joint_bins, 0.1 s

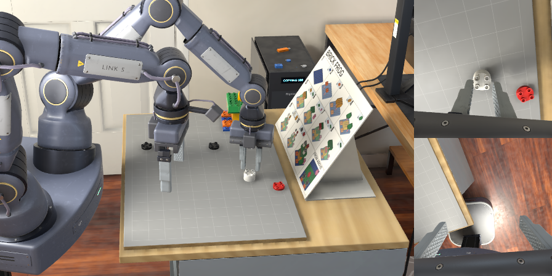R joints -21 15 -3 96 -19 76 24, 422 -161 287, 0 0 -100, 0 -100 0, 110. L joints -7 48 -21 85 -7 47 84, 540 264 57, 0 0 -100, 100 -5 0, 29. Torso joints 467. Base. Camera 689 -1326 1031, -15 86 -49, 99 17 1

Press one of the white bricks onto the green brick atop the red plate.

128 128 128 128 128 128 128 255 128 129 126 129 130 126 133 67 128 128 128 128
